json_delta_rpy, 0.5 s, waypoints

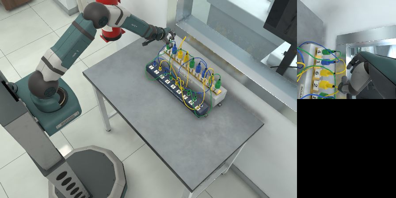R 784 -40 1061, 39 -46 -80, 82 57 8, 15, tips 17 26 106, 17 68 108, 6 44 74. Base. Camera -70 -766 2125, 38 42 -82, 73 -68 -1

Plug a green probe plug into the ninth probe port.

{"arm": {"position": {"x": 34.2, "y": -2.5, "z": -45.6}, "rotation": {"roll": -8.8, "pitch": -0.7, "yaw": 6.7}, "thumb": {"thumb_x": 0.1, "thumb_y": -0.9, "thumb_z": 0.0}, "index": {"index_x": -0.4, "index_y": -0.6, "index_z": 0.0}, "middle": {"middle_x": 0.2, "middle_y": 0.0, "middle_z": -0.6}}}
